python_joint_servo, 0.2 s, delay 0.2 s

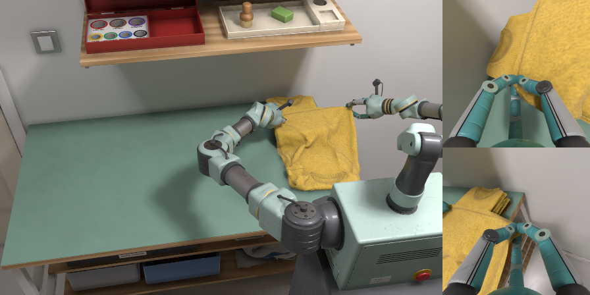R joints 91 37 -123 66 10 16 -139, 749 -210 860, 68 56 -47, 12 -72 -69, 0, tips 0 -4 148, 5 4 148, -10 7 148. L joints 78 32 -88 78 -124 36 -90, 727 90 865, 64 -48 -59, -68 -72 -15, 0, tips 0 7 148, 6 -2 147, -9 -7 148. Torso joints 284. Base. Camera -551 503 1993, 70 -11 -70, -14 -99 1
right.servo_j([1.597, 0.653, -2.145, 1.151, 0.176, 0.274, -2.424])
right.gripper.move(0.000)
right.move_thumb(0.000, -0.004, 0.148)
right.move_index(0.005, 0.004, 0.148)
right.move_middle(-0.010, 0.007, 0.148)
left.servo_j([1.369, 0.558, -1.543, 1.369, -2.163, 0.631, -1.579])
left.gripper.move(0.000)
left.move_thumb(0.000, 0.007, 0.148)
left.move_index(0.006, -0.002, 0.147)
left.move_middle(-0.009, -0.007, 0.148)
torso.move(0.284)
base.move(0.000, 0.000, 0.000)

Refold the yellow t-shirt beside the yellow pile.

right.servo_j([1.604, 0.651, -2.148, 1.156, 0.170, 0.265, -2.424])
right.gripper.move(0.039)
right.move_thumb(0.000, 0.025, 0.128)
right.move_index(-0.026, -0.015, 0.118)
right.move_middle(0.024, -0.014, 0.119)
left.servo_j([1.375, 0.565, -1.541, 1.354, -2.110, 0.623, -1.622])
left.gripper.move(0.039)
left.move_thumb(0.000, -0.022, 0.128)
left.move_index(-0.026, 0.015, 0.119)
left.move_middle(0.026, 0.015, 0.118)
